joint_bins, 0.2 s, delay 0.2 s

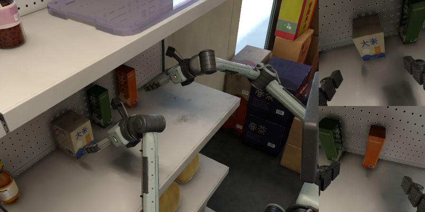R joints 109 16 -67 84 -126 96 59, 686 -7 167, 83 0 -56, 0 -100 0, 116. L joints 85 45 -36 99 -126 99 32, 671 293 124, 80 0 -60, 0 -100 0, 116. Torso joints 238. Camera 101 743 766, 49 -64 -60, -80 -59 -2

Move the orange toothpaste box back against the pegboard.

done
